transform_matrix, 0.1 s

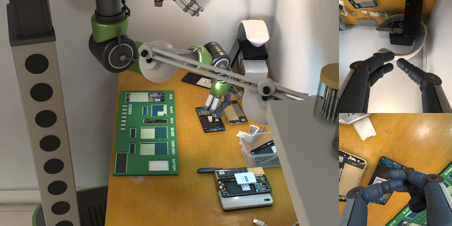R 417 -125 56, -15 -6 -99, -87 -47 16, 0, tips 0 4 125, 12 -1 128, -12 4 128. L 438 165 302, 71 -29 -64, 35 94 -4, 4, tips 0 11 146, 12 -10 147, -12 -10 147. Base. Camera -116 -1398 1054, 23 78 -58, 96 -28 0
right matrix: 0.473 -0.868 -0.153 0.417 -0.881 -0.470 -0.058 -0.125 -0.021 0.162 -0.987 0.056; gripper: 0.000; thumb: 0.000 0.004 0.125; index: 0.012 -0.001 0.128; middle: -0.012 0.004 0.128
left matrix: -0.607 0.352 0.712 0.438 0.199 0.935 -0.293 0.165 -0.769 -0.036 -0.638 0.302; gripper: 0.004; thumb: 0.000 0.011 0.146; index: 0.012 -0.010 0.147; middle: -0.012 -0.010 0.147
base: 0.000 0.000 0.000

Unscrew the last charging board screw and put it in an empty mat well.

right matrix: 0.469 -0.871 -0.149 0.417 -0.883 -0.465 -0.060 -0.125 -0.017 0.160 -0.987 0.051; thumb: 0.000 0.018 0.112; index: 0.012 -0.015 0.119; middle: -0.012 -0.007 0.121
left gripper: 0.005; thumb: 0.000 0.012 0.146; index: 0.012 -0.011 0.147; middle: -0.012 -0.010 0.146
